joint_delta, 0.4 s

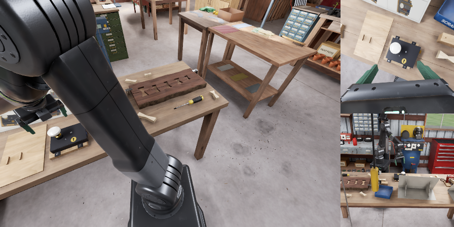R joints -66 24 92 -4 46 24, 335 430 205, 18 27 -95, 70 -71 -7, 110. Torso joints 483. Base. Camera -92 -8 663, 66 -9 -74, -13 -99 0

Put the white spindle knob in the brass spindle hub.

done
